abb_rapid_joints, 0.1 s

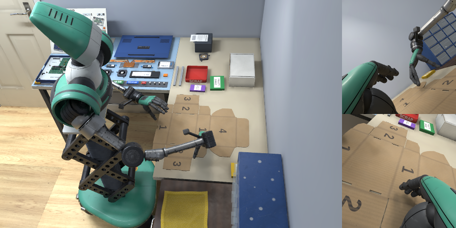R joints 49 24 -36 60 77 -88 -53, 513 -149 847, -32 1 -95, 25 96 -8, 96, tips 15 -12 123, 21 106 124, 4 106 125, -13 107 122, -28 104 102. L joints -36 30 -20 127 -8 10 18, 322 47 881, 63 -47 -61, -51 34 -79, 96, tips 15 12 123, 21 -106 124, 4 -106 126, -13 -107 122, -28 -104 102. Torso joints 301. Base. Camera 505 -1159 2170, -7 68 -73, 100 1 -9
T_ROB_R: MoveAbsJ [49.1,23.9,-35.9,60.5,76.7,-88.4,-53.0], vmax, fine, tool0;
T_ROB_R: g_MoveTo 96.0;
T_ROB_R: Set_thumb [15.0,-12.2,123.0];
T_ROB_R: Set_index [21.1,106.0,124.1];
T_ROB_R: Set_middle [4.0,105.9,125.0];
T_ROB_R: Set_ring [-12.5,106.7,121.6];
T_ROB_R: Set_little [-28.1,104.4,102.2];
T_ROB_L: MoveAbsJ [-35.6,29.8,-20.0,127.0,-8.3,10.1,17.6], vmax, fine, tool0;
T_ROB_L: g_MoveTo 96.0;
T_ROB_L: Set_thumb [15.0,12.2,123.0];
T_ROB_L: Set_index [21.1,-106.0,124.1];
T_ROB_L: Set_middle [4.0,-106.0,125.7];
T_ROB_L: Set_ring [-12.5,-106.9,121.5];
T_ROB_L: Set_little [-28.1,-104.4,102.2];
Set_torso [301.2];
Set_base [0.0,0.0,0.0];

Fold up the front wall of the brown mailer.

T_ROB_R: MoveAbsJ [55.0,17.4,-38.4,44.9,76.5,-89.8,-65.5], vmax, fine, tool0;
T_ROB_R: Set_thumb [14.9,-12.0,123.1];
T_ROB_R: Set_index [21.1,105.6,124.2];
T_ROB_R: Set_ring [-12.6,106.7,121.6];
T_ROB_R: Set_little [-28.2,104.3,102.2];
T_ROB_L: MoveAbsJ [-33.0,27.7,-24.9,116.1,-10.0,29.1,15.2], vmax, fine, tool0;
T_ROB_L: Set_thumb [15.0,12.0,123.1];
T_ROB_L: Set_index [21.1,-105.7,124.2];
T_ROB_L: Set_middle [4.0,-105.3,125.8];
Set_base [0.0,0.1,0.0];
